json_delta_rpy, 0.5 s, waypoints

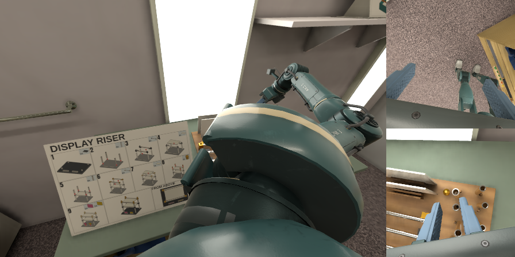R 63 -807 200, 42 -26 -87, -51 -86 0, 29. L 415 339 300, 0 0 -100, 0 -100 0, 110. Base. Head -64 38. Camera 67 -77 569, 34 -71 -62, -90 -44 0

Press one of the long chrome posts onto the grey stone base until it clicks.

{"right": {"position": {"x": 0.8, "y": -5.5, "z": -44.9}, "rotation": {"roll": -0.1, "pitch": -0.5, "yaw": 0.3}}, "left": {"position": {"x": 0.0, "y": 0.1, "z": -0.2}}, "base": {"forward": -0.1, "left": -0.1, "turn_left": 0.0}}
